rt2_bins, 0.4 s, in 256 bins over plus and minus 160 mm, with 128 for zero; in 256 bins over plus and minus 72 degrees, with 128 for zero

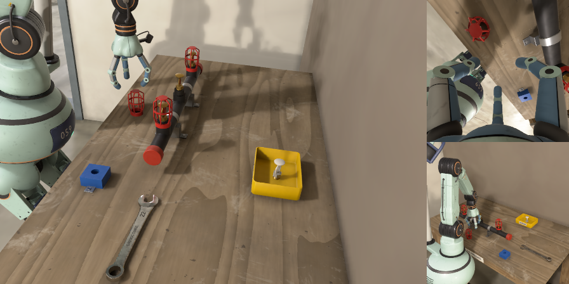R 240 98 961, 1 -1 -100, 51 -86 1, 71, tips 0 -44 147, 37 22 146, -38 22 146. Base. Camera 639 -943 1471, -10 83 -55, 99 16 7

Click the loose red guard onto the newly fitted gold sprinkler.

0 120 180 109 128 128 128 126 128 128 128 128 128 128 128 128 128 128 128 128
